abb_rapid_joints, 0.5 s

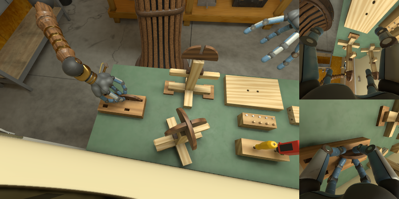R joints 70 59 -103 97 82 -62 -10, 637 -245 83, 9 51 -86, 80 47 37, 34, tips 0 -27 180, 28 0 179, 0 27 179, -28 0 179. L joints 94 61 -86 108 -84 89 68, 530 442 268, 10 -57 -82, 60 69 -41, 195, tips 0 110 179, 110 0 178, 0 -110 178, -109 0 179. Torso joints 469. Base. Camera 990 -24 802, -41 -7 -91, 1 100 -8
T_ROB_R: MoveAbsJ [69.8,58.5,-103.3,96.8,81.8,-62.1,-9.9], vmax, fine, tool0;
T_ROB_R: g_MoveTo 34.3;
T_ROB_R: Set_thumb [0.0,-26.6,179.5];
T_ROB_R: Set_index [27.8,-0.3,179.1];
T_ROB_R: Set_middle [-0.2,27.3,179.3];
T_ROB_R: Set_ring [-28.0,0.0,179.2];
T_ROB_L: MoveAbsJ [94.4,60.9,-85.8,108.5,-84.2,89.2,68.2], vmax, fine, tool0;
T_ROB_L: g_MoveTo 195.4;
T_ROB_L: Set_thumb [0.0,110.0,179.2];
T_ROB_L: Set_index [109.7,-0.1,178.5];
T_ROB_L: Set_middle [0.1,-109.7,178.4];
T_ROB_L: Set_ring [-109.4,-0.1,179.1];
Set_torso [468.6];
Set_base [0.0,0.0,0.0];

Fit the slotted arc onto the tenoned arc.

T_ROB_R: g_MoveTo 13.3;
T_ROB_R: Set_thumb [0.0,-14.2,178.6];
T_ROB_R: Set_index [17.2,-0.3,178.2];
T_ROB_R: Set_middle [-0.2,16.5,178.5];
T_ROB_R: Set_ring [-17.1,0.0,178.4];
T_ROB_L: Set_thumb [0.0,110.4,179.3];
T_ROB_L: Set_index [109.6,-0.1,178.6];
T_ROB_L: Set_middle [0.1,-109.6,178.5];
T_ROB_L: Set_ring [-109.3,-0.1,179.2];
Set_base [0.0,0.1,0.0];
